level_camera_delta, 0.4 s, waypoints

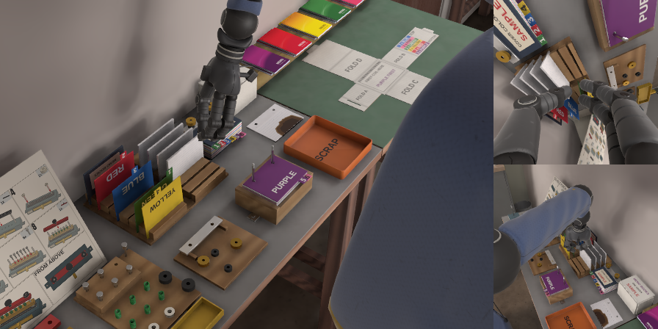R -88 1056 1277, -29 93 -24, 42 -10 -90, 12, tips 0 -18 177, 15 16 178, -15 16 178. Base. Camera 2028, 0 67 74, 100 0 0

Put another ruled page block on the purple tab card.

R451509518528454479499i500500500m500500500 B500500500
